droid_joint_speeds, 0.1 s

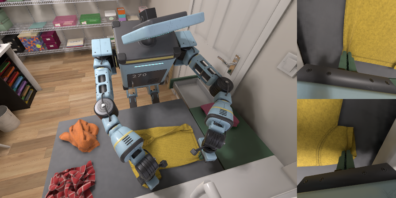R joints 104 7 -85 38 -101 80 -84, 665 -126 774, 1 1 -100, 90 43 1, 3. L joints 102 25 -86 66 78 -81 -56, 620 191 775, 1 0 -100, -99 11 -1, 3. Torso joints 388. Base. Camera 836 -162 1553, -67 16 -73, 23 97 0

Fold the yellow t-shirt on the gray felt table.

[-0.01, 0.09, -0.01, 0.18, -0.02, -0.02, 0.09, 0.95, -0.01, 0.05, 0.00, 0.10, -0.01, 0.00, 0.05, 0.96, 0.000, 0.000, 0.000, 0.00]
